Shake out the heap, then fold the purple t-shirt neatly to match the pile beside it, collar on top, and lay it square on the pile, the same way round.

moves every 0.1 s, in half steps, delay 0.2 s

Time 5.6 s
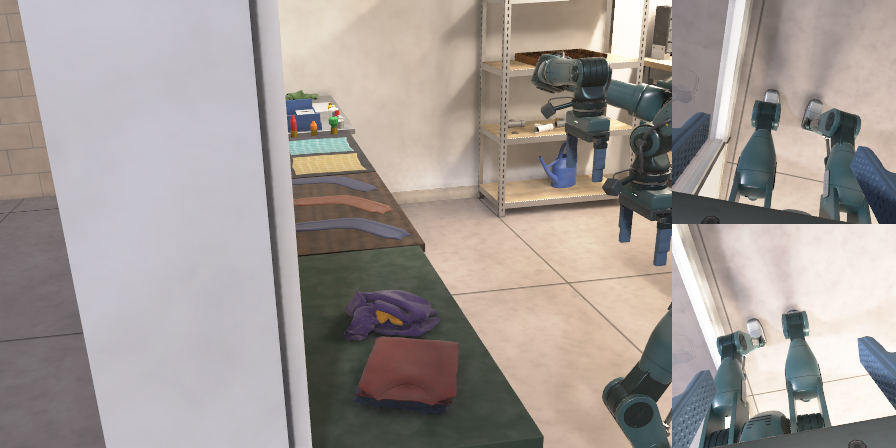C520 R633612622500600500484500599110e635567698 L641633560500600500486500599110e676524521

hold
B502499500
B508495500
B516491500
B525486500
B532481499
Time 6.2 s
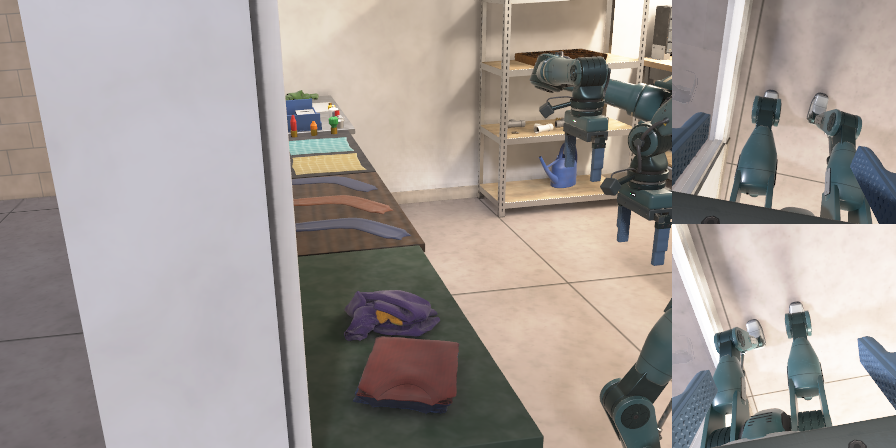C520 R630612624499600500484500599110e631567699 L638633561500600500486500599110e672524522

B539477499
B545474500
B551471500
B555468499
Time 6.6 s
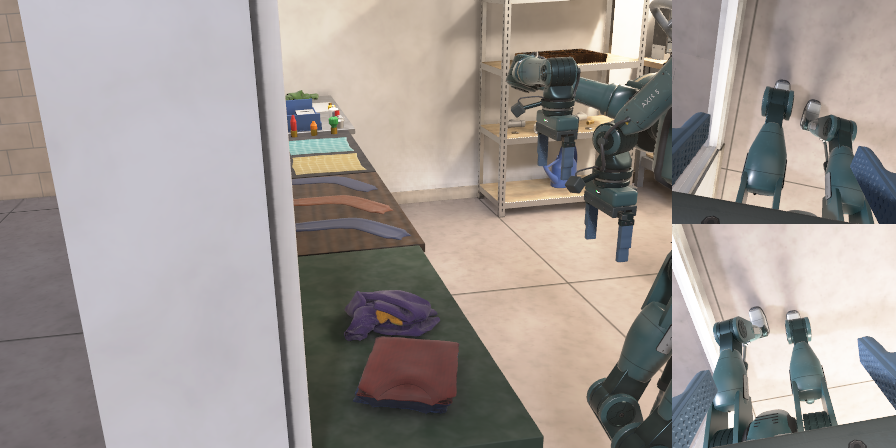C520 R613612631500600500485500599110e614567706 L621633568500600500486500599110e655524529

B559466499
B561465499
B561464500
B561464500
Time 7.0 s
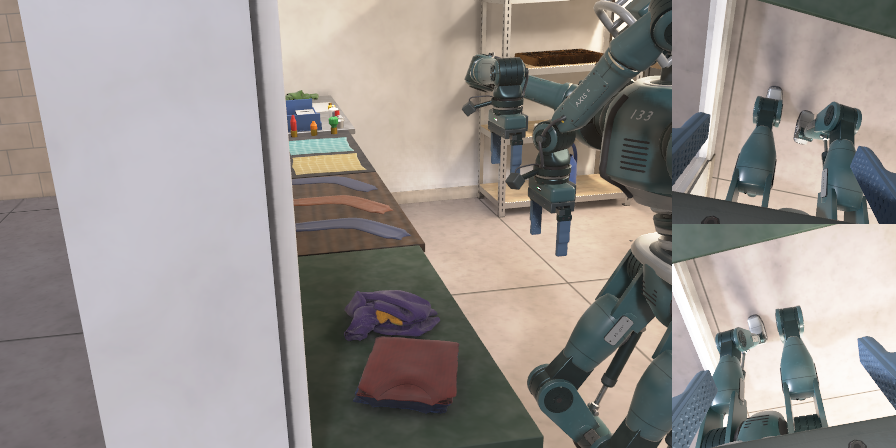C520 R582612643500600500485500599110e588567716 L591633580500600500486500599110e629524540

B560465499
B558467499
B555468499
B550471500
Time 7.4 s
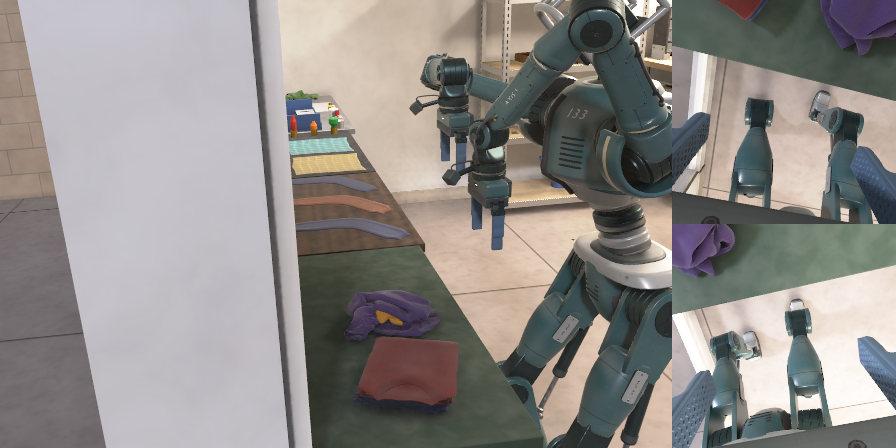C520 R558612653500600500485500599110e561567728 L567633590500600500486500599110e601524551

B545473500
B539478500
B533481499
B525486499
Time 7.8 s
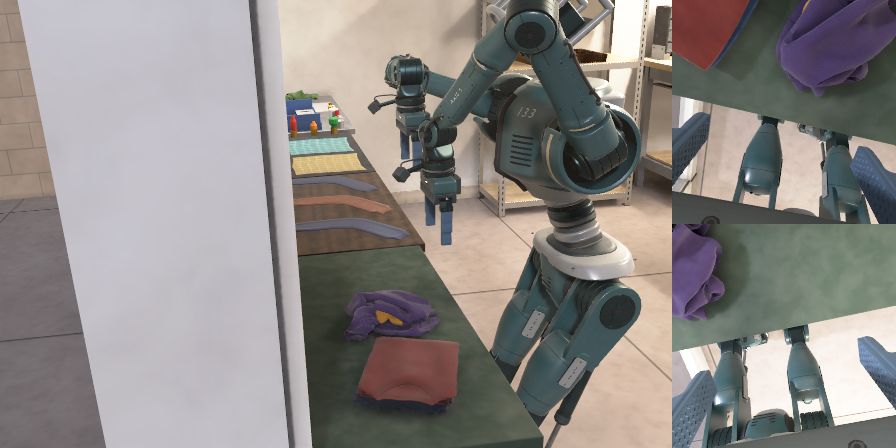C520 R536612662500600500485500599110e540567736 L544633599500600499486501599110e580524560

B516490500
B508495500
hold
hold
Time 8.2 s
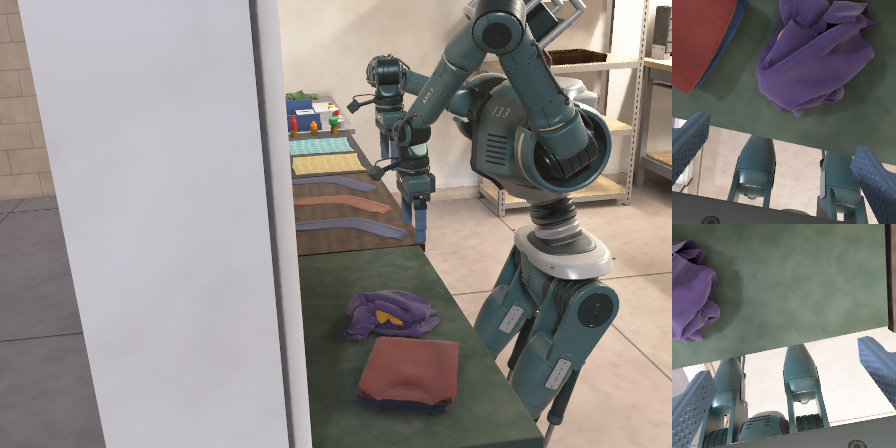C520 R529612665500600500485500599110e532567740 L537633602500600500486501599110e571524563

hold
hold
hold
hold
L502502504501504497500
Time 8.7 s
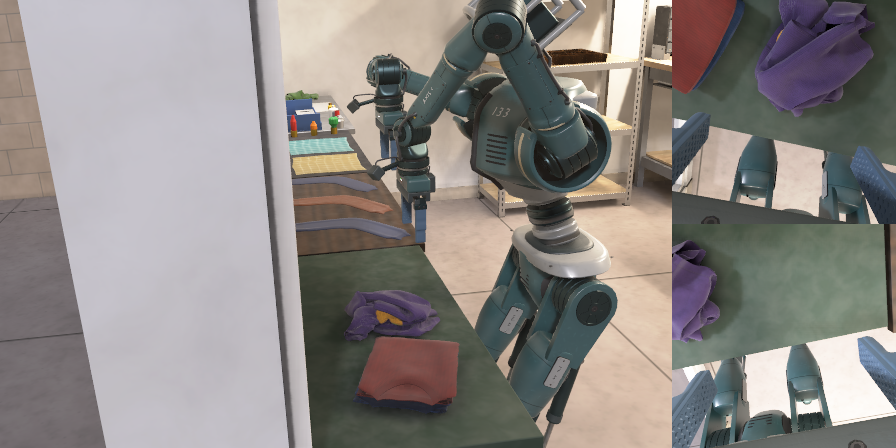C520 R529612665500600500485500599110e532567740 L537633602500600500486500599110e572524563

L505506509501508497500e488512491
L507512512502512495500e480520484
L509514516503518494500e472528479
L509516520505522493500e467536473
L511518524505524493500e462546468
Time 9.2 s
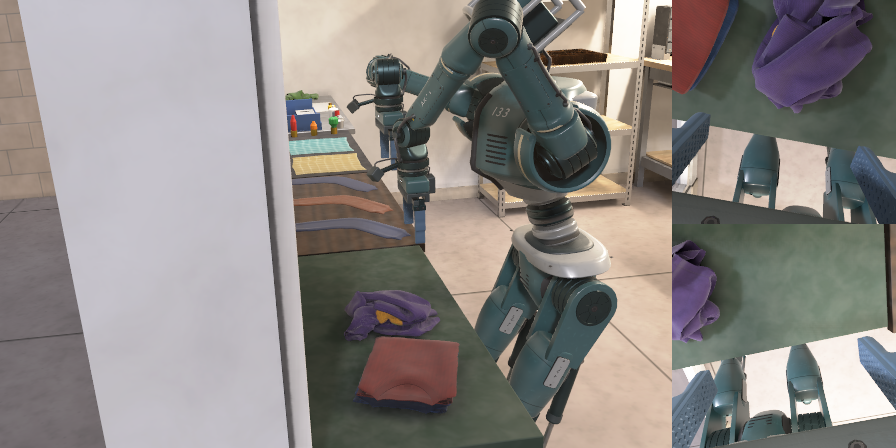C520 R529612665500600500485500599110e532567740 L539635604503600500493500600110e568528560

L509520525508526493500e462554464
L506520527510528492500e460564460
L503520526511528494500e461574458
L496520523511528499500e465582453
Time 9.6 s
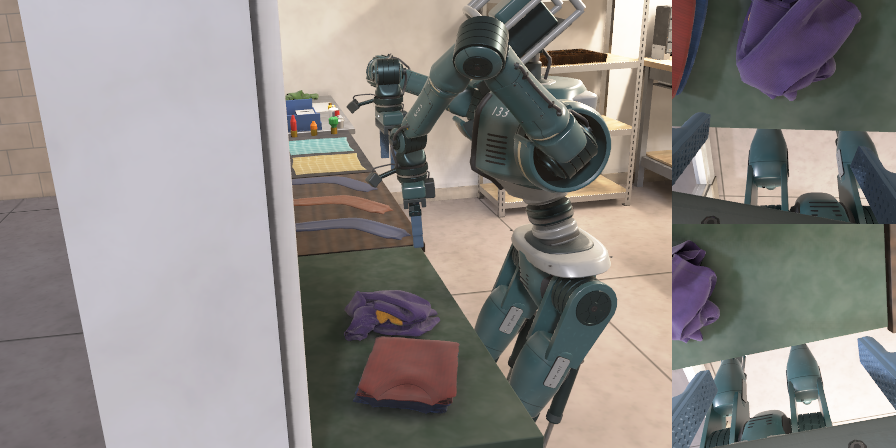C520 R529612665500600500485500599110e532567740 L541639609510599504514494599110e559539553

L491518516510526501500e471588452
L483518511511520503500e478594453
L477520504511516503500e486600453
L472522495510512506500e495598455
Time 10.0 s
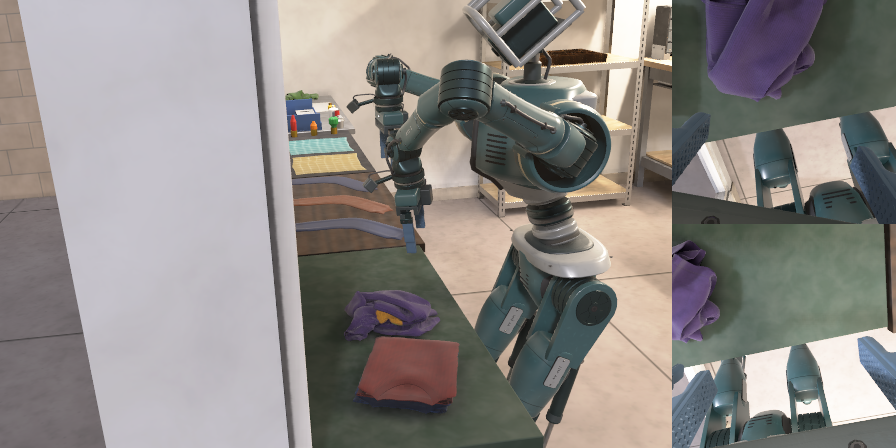C520 R529612665500600500485500599110e532567740 L539643613511599509531488594110e553557543

L469524485507506508500e506598453
L467526473503502510500e515594457
L465530462500498509500e521590463
Re500498500 L467532452498494508500e527582467
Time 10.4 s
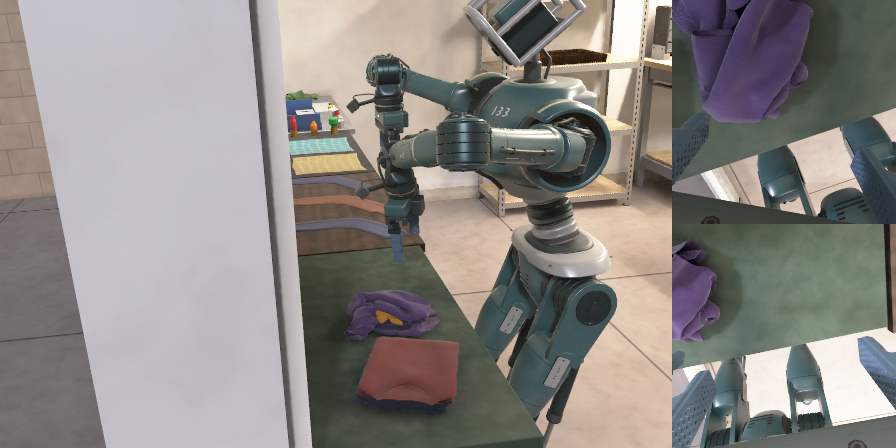C520 R529612665500600500485500599110e532567740 L533649610507599514538484591110e554578534

L471534443494490506500e533574468
L477534437491490505500e536566471
L480532435491490505500e536558478
L485530435490488503500e537550480
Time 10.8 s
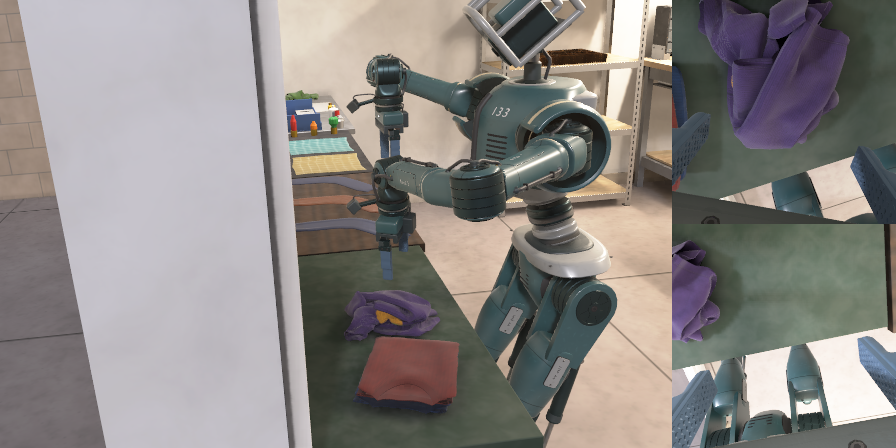C520 R529612665500600500485500599110e532567740 L527654601503599512535488593110e560594527

L491528439489488501500e532540484
L498524446489490501500e529530486
L498518455491492500500e524524489
L500514466493494499500e518518492
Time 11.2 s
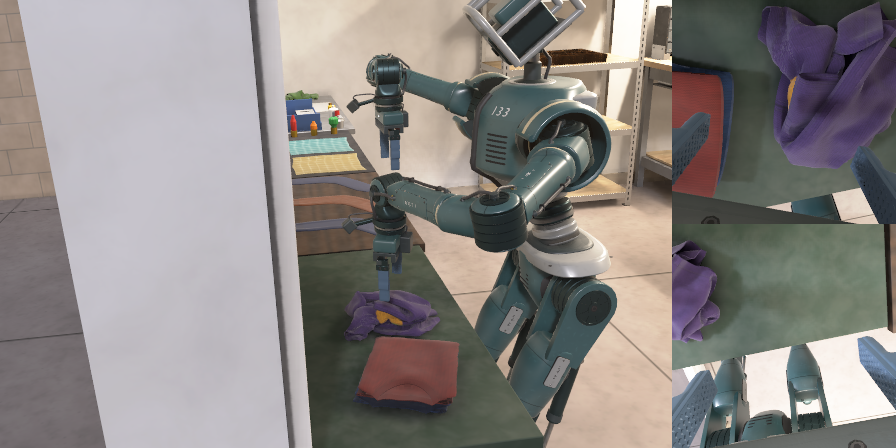C520 R529612665500600500485500599110e532567740 L524661588500600505527495596110e567603523

L499510478496496500500e511510496
L501504490e507502496
Le502500499
hold
